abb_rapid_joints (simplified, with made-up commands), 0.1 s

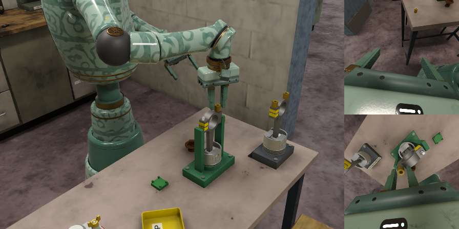R joints 42 70 -48 101 107 -106 -47, 403 -430 1033, -1 -1 -100, -96 -28 1, 26. L joints -7 43 -32 103 84 -28 118, 346 169 875, 47 -67 -57, -87 -44 -20, 110. Torso joints 469. Base. Camera 256 -1341 1555, 1 86 -52, 100 -3 -4
T_ROB_R: MoveAbsJ [42.2,69.6,-47.8,101.0,106.9,-106.4,-46.9], v10, fine, tool0;
T_ROB_R: g_MoveTo 26.5;
T_ROB_L: MoveAbsJ [-7.1,43.2,-32.0,102.7,84.1,-28.3,117.6], v10, fine, tool0;
T_ROB_L: g_MoveTo 110.0;
Set_torso [469.3];
Set_base [0.0,0.0,0.0];

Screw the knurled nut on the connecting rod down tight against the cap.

T_ROB_R: MoveAbsJ [41.2,69.0,-46.1,100.8,107.0,-107.8,-72.9], v80, fine, tool0;
T_ROB_L: MoveAbsJ [-7.1,43.2,-32.0,102.6,84.1,-28.3,117.6], v10, fine, tool0;
Set_base [0.0,-0.1,0.0];
